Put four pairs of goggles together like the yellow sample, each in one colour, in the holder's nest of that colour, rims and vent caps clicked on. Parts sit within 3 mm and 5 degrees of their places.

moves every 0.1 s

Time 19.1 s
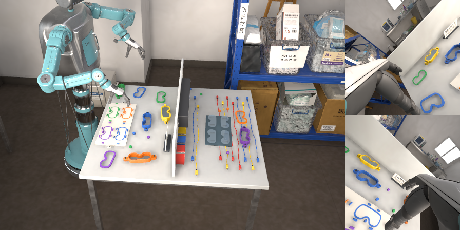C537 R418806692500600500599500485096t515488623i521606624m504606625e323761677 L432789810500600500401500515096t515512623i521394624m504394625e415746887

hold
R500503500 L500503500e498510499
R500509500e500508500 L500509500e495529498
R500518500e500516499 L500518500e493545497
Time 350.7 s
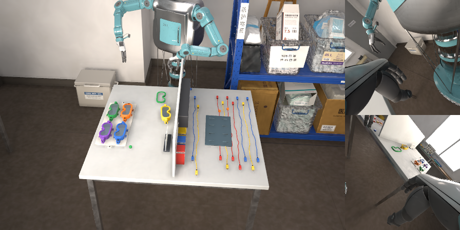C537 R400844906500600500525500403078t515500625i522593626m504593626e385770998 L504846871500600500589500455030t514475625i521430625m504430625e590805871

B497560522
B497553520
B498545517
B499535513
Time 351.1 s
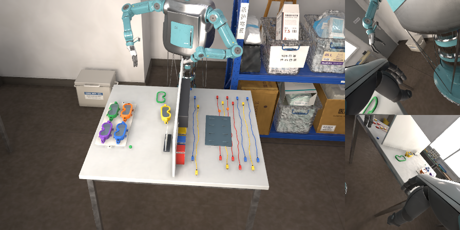C537 R422844889500600500530500405078t515500625i522593626m504593626e403770979 L529846860500600500592500460030t514475625i521430625m504431625e616805865

B499524509
B499512505
hold
hold
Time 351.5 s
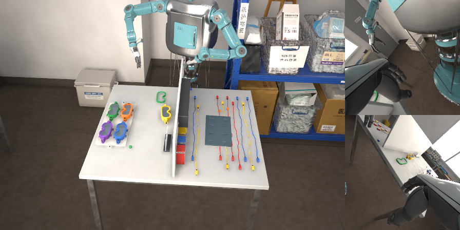C537 R427844886500600500532500405078t515500625i522593626m504593626e409770974 L534846858500600500592500461030t514475625i521430625m504430625e623805864

hold
hold
hold
hold
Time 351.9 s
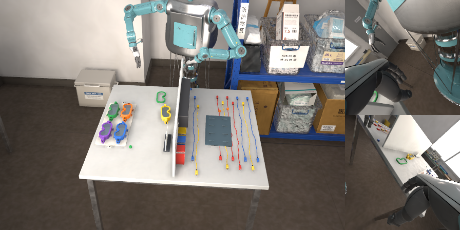C537 R427844886500600500531500405078t515500625i522593626m504593626e408770974 L533846858500600500592500461030t514475625i521430625m504430625e623805864

R501500500i500502500 L501500498500499500500
R511500498t500505500i500496500m500494500 L507501490500495500500
R523500495500499500500t500511500i500490500m500489500 L515502479500490500500
R538500493t500511500m500488500 L524504467500484500500
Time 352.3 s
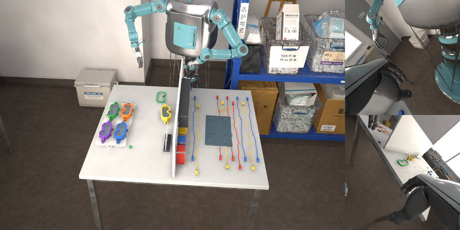C537 R433844884500600500532500405063t515507625i522587626m504585626e409772974 L537847853500600500596500471030t514475625i521430625m504430625e626803864

R548500491500499500500t500510500i500491500m500488500 L530505457500480500500
R555500490500498500500t500510500i500490500m500487500 L535506451500477500500
R558499488t500510500i500490500m500494500 L536506449500476500500
R559499488500498500500t500509499i500494499m500494499 L536506448500475500500e516486506
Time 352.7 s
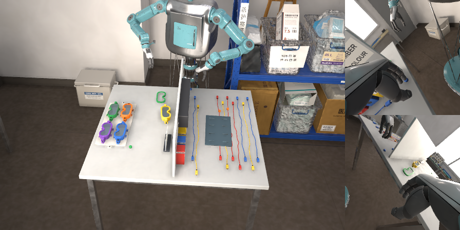C537 R456844880500600500534500406039t516519625i522575626m504573626e415787968 L552849832500600501600500503030t514475625i521430625m504430625e636794866

R559500489500498500500t500503499i500493499 L536506448499475500500e511491506
R559500489500498500500t500503500 L537506448499476499500e507494504
R559500489500498500500t500499500i500499500 L536505448500476499500
R559500488499498500500t500504500i499498500m500498500 L536506448500475500500
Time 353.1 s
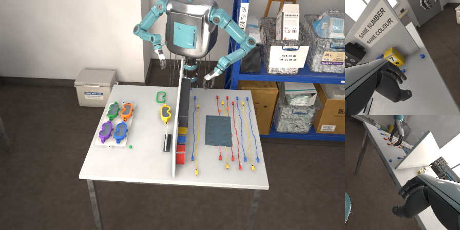C537 R480844875500600500537500407033t516522624i521570625m504570625e428805958 L567851810500600501593500538030t514475625i521430625m504430625e639791867

R558501486499498500500t500499500i500501500m500501500 L536506448499475500500
R557502482499498501500t500503500i500498500m500499500 L536506448499475499500
R556504478499497502500t499501500i500499500m500501500 L536506448499475499500
R553506473499497502500t500503500m500499500 L536506448499475500500
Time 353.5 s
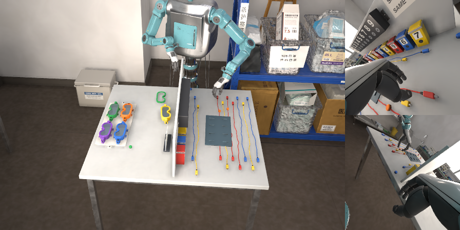C537 R504845867498600499540500408029t515524624i521569625m504569625e446817944 L582854789500600500573500568030t514475625i521430625m504430625e637792865

R550508468498496503500t499500500m500500501 L535506448499476500500
R545510463498496504500 L533507451500477499500
R541512459497496505500t500499500 L529510457500480499500
R537514455496496505500m500500499 L520513470500486499500
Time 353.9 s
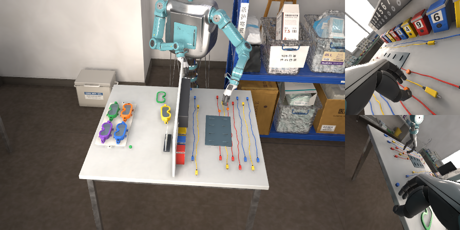C537 R522849851491600496545500411029t515524624i521569625m504569626e464819927 L595857770499600501549500587030t514475625i521430625m504430625e630795858

R533515453496496505500e527486457 L511515482499492499500
R528517455497497505500e516478452 L504511492499496499500
R522519460497497505500e510475453
R514520472498498503500e506480466
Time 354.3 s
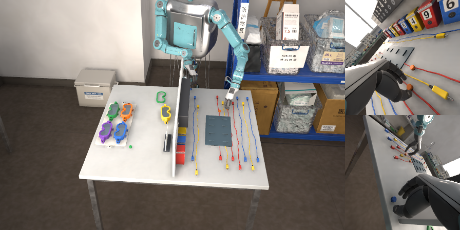C537 R533857834483598491549501413029t515524624i521569625m504569625e473811908 L597861767500600500544500590030t514475625i521430625m504430625e626797855

R507517484498499501500e502487481
R502511494e499494492
hold
hold
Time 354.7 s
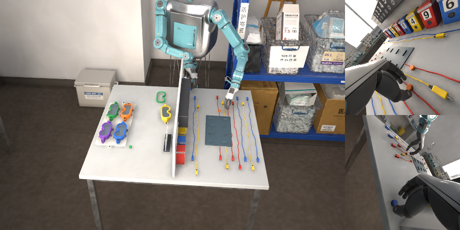C537 R534860831483598490550500413029t515524624i521569625m504569625e474808903 L597861767500600500544500590030t514475625i521430625m504430625e626797855

hold
hold
R499503500 L499503501
R498506500501500500500e497497497 L499506501500501501500
R498509500e497496495 L499508500
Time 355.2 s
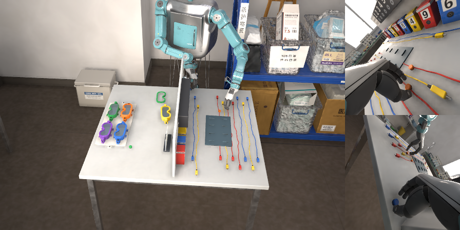C537 R534862831483598490550500413029t515524624i521569625m504569625e473807902 L597862767500600500545500589030t514475625i521430625m504430625e626797855

R499510500t500502500i500498500m500498500e498496496 L499509500t501495500i500502500m500503500
R500510500t500504500i500496500m500496500e499497497 L499509500t501493500i500505500m500505500
R500507500t500504500i500496500e499497497 L500507500m500505500
R500504500t500504500i500496500m500496500e499498498 Lt500494500i500505500m500505500
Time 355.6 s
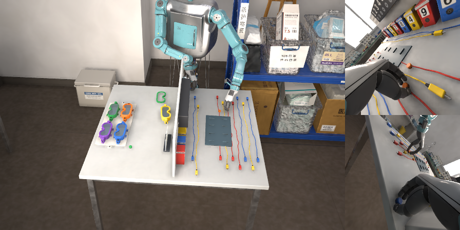C537 R534865831483598490550500413022t515528624i521565625m504566625e472806901 L597865767499600500545500589018t515469625i521435625m504435626e624798855

Rt500504500i500496500m500496500 Lt500495500i500505500m500505500
Rt500504500i500496500m500496500 Lt500494500i500505500m500505500
Rt500503500i500495500m500496500 Lt500499499i500505500m500501499
Rt500504500i500495500m500496500 Lt500495498i500502499m500501499
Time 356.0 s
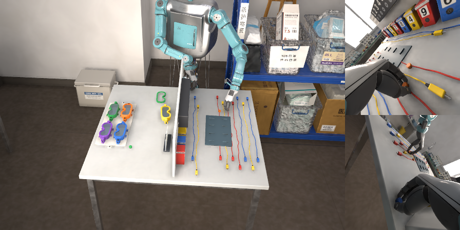C537 R534865831483598490550500413014t515532624i521561626m504561625e472806901 L597865767499600500545500589013t515467625i522439626m504438626e624798855

Rt500499500i500495500m500496500 Lt500490496i499503498m500503498
Rt500501499i500498499m501500500 Lt501491497
Rt500506498i500497498m500500499 Lt500494498m500502499
Rt501510497i500497498m500500499 Lt500495499
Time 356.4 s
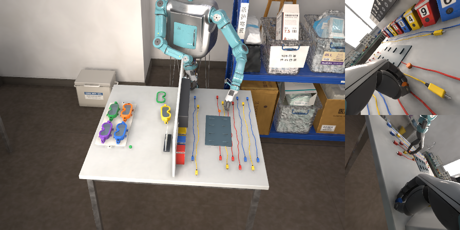C537 R534865831483598490550500413013t515532624i521559625m504560625e472806901 L597865767499600500545500589012t516465624i521438625m504438625e624798855

Rt501508498m500499499
Rt500506499
R499495502i500495499m500497499 L498495502500501500500
R498486505500499500500e489497497 L495485507500503500500
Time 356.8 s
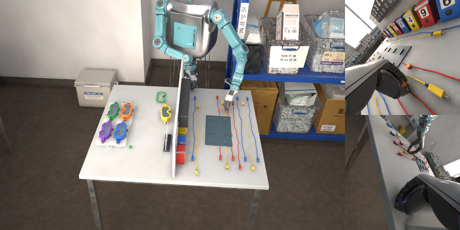C537 R533864832483598491550500413012t515533624i521559625m504560625e472806901 L596864767499600500546500589012t515466624i521438625m504438625e624798855

R494477514501496498500t500504499i500497500m500498500e477496498 L488479519500508500500
R489474528503494496500m500499500e465498505 L477481534500516500500
R483476540505492495500i499497499 L469486545500521500500
R478480547505490495500t501505498m500498499 L465490551500524500500t500493498m500503499
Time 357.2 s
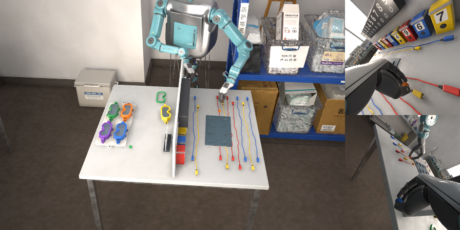C537 R528854844489599494558501418012t515533624i521559626m504560625e459805903 L586857782500600499565500576012t515466624i521438625m504438625e633795861

R473483548505489495500t501506498i499496498 L463492553501525500500t500492498i500504499
R470485547505489495500t501507498 L463493554501525500500i500505499
R465487545504489495500 L463494554501525500500
R461490542503489496500e448482531 L463494554500526501500
